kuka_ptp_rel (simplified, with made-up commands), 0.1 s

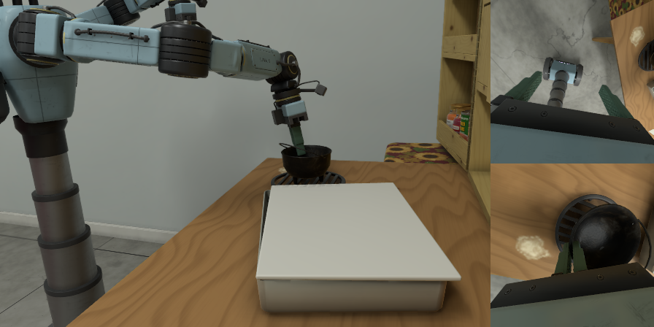R joints 76 54 -87 76 72 -79 -134, 533 -438 999, 11 -18 -98, -38 -91 13, 6. L joints 108 4 -82 78 -74 102 -103, 420 -44 1269, 0 0 -100, 0 -100 0, 110. Torso joints 405. Camera -91 -1210 1248, 49 83 -27, 85 -53 -7

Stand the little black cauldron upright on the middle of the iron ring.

R: PTP_REL {A1 -0.08, A2 0.01, A3 0.04, A4 -0.13, A5 0.11, A6 0.16, A7 -0.12}
R: GRIP(33.9)
L: PTP_REL {A1 -0.01, A2 -0.04, A3 -0.01, A4 -0.07, A5 -0.01, A6 0.00, A7 -0.03}
